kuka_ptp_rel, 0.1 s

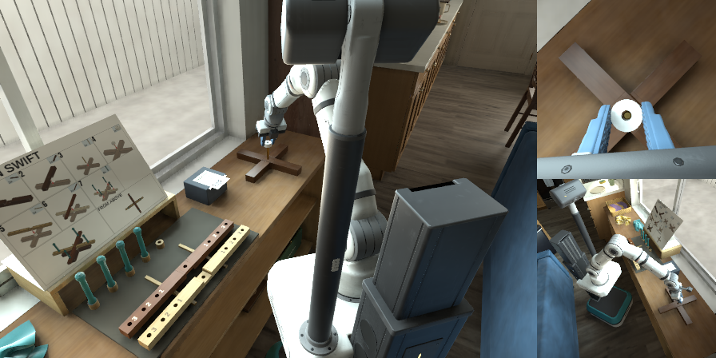R joints -5 35 93 0 27 0, 730 61 113, 43 4 -90, 9 -100 0, 33. Torso joints 380. Base. Camera -459 363 773, 80 -20 -57, -25 -97 -1

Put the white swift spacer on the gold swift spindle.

PTP_REL {A1 0.00, A2 0.87, A3 0.54, A4 -0.01, A5 -1.45, A6 0.01}
GRIP(0.0)
